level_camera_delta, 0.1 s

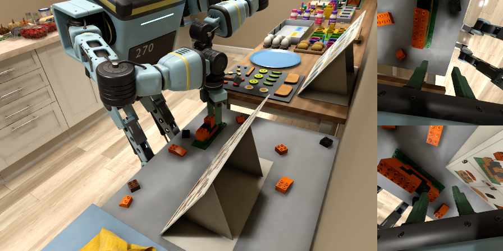R 53 514 766, 0 100 0, 36 0 -93, 48. L 26 473 945, -1 100 0, -84 -1 54, 48. Base. Camera 652, -4 58 81, 100 8 0

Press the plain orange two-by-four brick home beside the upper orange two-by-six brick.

R542531526500540500500 L500501501501500500500 B500500500
